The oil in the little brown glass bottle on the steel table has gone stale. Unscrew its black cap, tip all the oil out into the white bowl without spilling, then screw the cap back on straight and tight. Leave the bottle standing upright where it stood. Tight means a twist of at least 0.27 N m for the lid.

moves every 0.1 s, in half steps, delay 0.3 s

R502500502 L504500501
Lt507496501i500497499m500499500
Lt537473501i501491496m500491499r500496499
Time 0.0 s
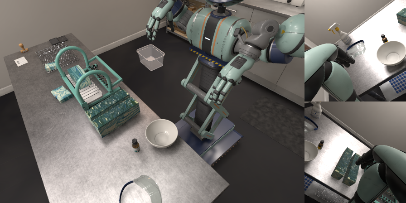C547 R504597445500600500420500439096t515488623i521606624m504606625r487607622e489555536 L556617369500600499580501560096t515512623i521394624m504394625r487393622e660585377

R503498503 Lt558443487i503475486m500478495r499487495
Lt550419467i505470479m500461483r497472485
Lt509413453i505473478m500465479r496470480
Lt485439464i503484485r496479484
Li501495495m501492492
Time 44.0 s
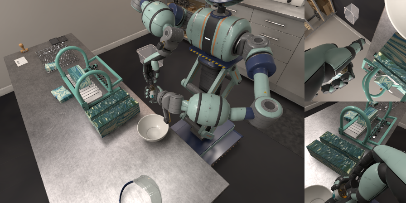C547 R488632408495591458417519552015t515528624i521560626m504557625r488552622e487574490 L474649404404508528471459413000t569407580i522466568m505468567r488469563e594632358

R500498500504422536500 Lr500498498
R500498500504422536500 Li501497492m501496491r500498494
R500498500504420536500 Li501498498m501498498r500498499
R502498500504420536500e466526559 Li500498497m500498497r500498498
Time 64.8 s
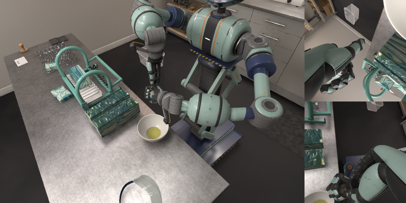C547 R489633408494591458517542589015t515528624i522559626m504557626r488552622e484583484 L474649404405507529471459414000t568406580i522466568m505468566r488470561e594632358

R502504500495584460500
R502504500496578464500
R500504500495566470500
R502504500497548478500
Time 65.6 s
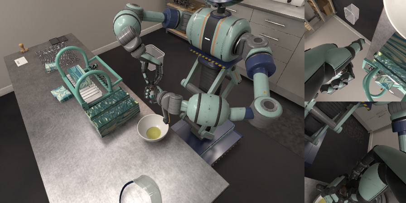C547 R489633407494591458596517523015t515528624i522559626m504557626r488552622e472591499 L474649404405507529471459414000t568406580i522466568m505468566r488470561e594632358

Rt503516496i499490497m500495498
Rt501505499i499497499m500498499
Rt500499500i500501500m500501500
Rr500501500
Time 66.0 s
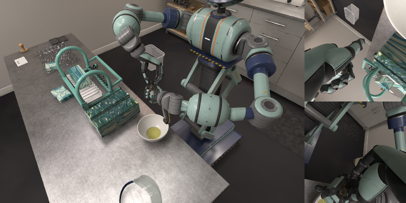C547 R489633407495591458597515521015t515528624i522559626m504557626r488552622e471592500 L474649404405507529471459414000t568406580i522466568m505468566r488470561e594632358

Ri500501500m500501500r500502500
Rt500499500m500501500 Lm500495491
Rt500497500i500503500m500503500r500504500
Rt500494500i500507500m501506500r500506500
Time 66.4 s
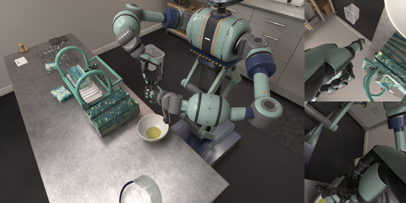C547 R489633407495591458597515521019t515526624i522561626m503559626r488552622e471592500 L474649404405508529471459413000t568406580i522466568m505468566r488470561e594632358

Rt500492500i500511499m501510499r500511500
Rt500491500i500512500m500509499r500514500
Rt500491500i500511500m500510500r500517500 Lm500496492
R503498503500498502500t500490500i499510500m500511500r500518500 Li500497493m500496493r500497495
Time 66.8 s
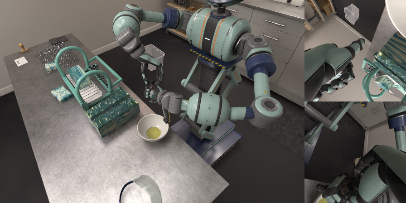C547 R489634407495591458597515521027t515522624i522566626m504563626r488558622e471592499 L474649404404508528471459413000t568406580i522467568m505468566r488470561e594631358

R503498505502484508500t500490500i499510500m500512501
R506498507502468516500t501489500i500511500m500513500r500512500
R506494509502446526500t501489500i500511500m500513500r500513500
R504490509503430532500t501491501i500511500m500514500r500513500
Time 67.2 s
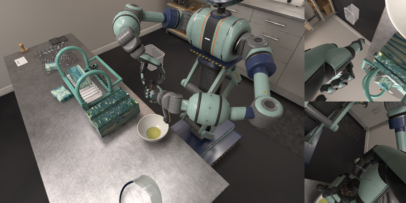C547 R489634407494591458596517523053t514511624i521580625m504577625r488579622e471592499 L474649404404509528471459413000t568406580i521467568m505468566r488470561e594631358

R502490508504422536500t500493501m500513500r500512499
R501492506504420538500t500491499i500508500m500512500r500511500
R501494504505420540500t500488496i500511498m500511499r500509500
R502498502504422538500t500487494i500512496m500511497r500510498
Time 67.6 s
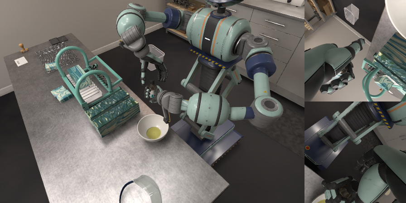C547 R489632409495590457565535567085t515496625i521595626m504596626r488596622e478588490 L474649404404509528471459413000t568406580i521467568m505468566r488470561e594631358

R502500502504422538500t500486494i500512495m500510496r500510496e529484473
R500498502504422538500t500488493i500510494m500509495r500511494
R502496500504422538500t500488493i500510494m500508495r500512493
R502498500504420538500t499489491i500511492m500507494r500512492
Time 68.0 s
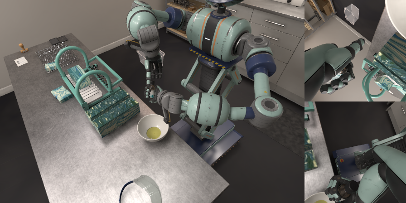C547 R489632408495590458512543590096t515484621i521607623m504608624r488607621e483585485 L474649404404509528471459413000t568406580i521467568m505468566r488470561e594631358

R502498500504420538500t500490491i500511492m500508494r500512491
R502498502504422538500i500508493m500510492r500507494
R502498502504422536500i500507494m500508494r500506494
R502496500504422536500m500507495
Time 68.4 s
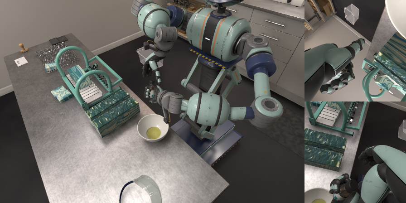C547 R488632408495591458447533578096t515468611i521621615m504618617r488622612e486579486 L474649404404508528471459413000t568406580i521467568m505468566r488470561e594631358

R504496499504422536500t500499499m500504497r500503498
R504498501504422536500e478498540
R504498501504422536500
R504498501504422536500
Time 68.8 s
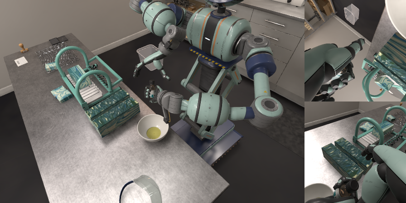C547 R488631407494591458406509532096t515464607i521629608m504629610r488630605e484575493 L474649404404509528471459413000t568406580i521467568m505468566r488470561e594631358

R502498502504420538500
R502498502504422536500
R504502501505426532500e465526553
R504508501508432527500
